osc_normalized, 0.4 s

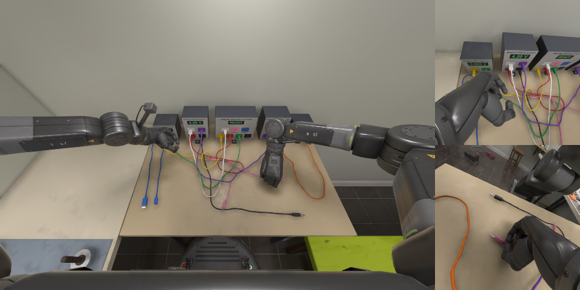R 363 -227 798, 2 -15 -99, -97 25 -5, 0, tips 17 37 106, 19 52 108, 6 43 71, -10 41 63, -21 39 57. L 442 147 913, -16 -66 -74, -92 -16 34, 8, tips 18 -30 107, 18 -64 108, 7 -43 74, -10 -40 66, -21 -39 59. Base. Head 0 50. Camera 86 1 1383, 61 0 -79, 0 -100 0

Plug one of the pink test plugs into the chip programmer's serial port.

[-0.002, 0.003, 0.026, 0.000, 0.000, 0.000, 1.00, 0.001, 0.011, -0.002, -0.001, -0.010, -0.008, 0.000, 0.000, 0.000, 0.000, 0.000, 0.000, 0.000, 0.000, 0.000, 0.000, 0.000, 0.000, 0.000, 0.000, 0.000, 0.83, 0.000, 0.000, 0.000, 0.000, 0.000, 0.000, 0.000, 0.000, 0.000, 0.000, 0.000, 0.000, 0.000, 0.000, 0.000, 0.000, 0.000, 0.000, 0.000, 0.000]
